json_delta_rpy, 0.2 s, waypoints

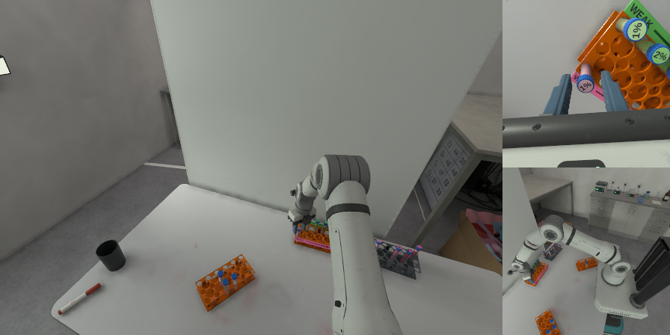R 670 66 95, 1 0 -100, 56 -83 0, 36. Base. Camera 11 166 872, 81 14 -57, 18 -98 0

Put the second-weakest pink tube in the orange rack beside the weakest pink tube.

{"arm": {"position": {"x": 0.2, "y": 0.0, "z": 9.7}}}
